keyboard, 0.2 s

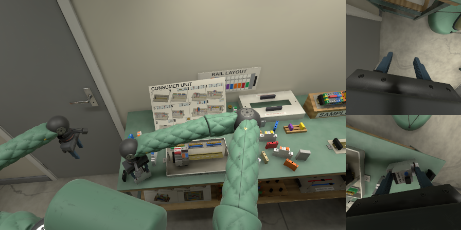R -251 931 492, 1 100 0, -84 1 -54, 60. L -564 860 585, 0 100 0, 4 0 -100, 56. Camera 992, -7 73 68, 100 10 0

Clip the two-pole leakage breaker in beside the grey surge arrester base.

R> a1 f1 x50
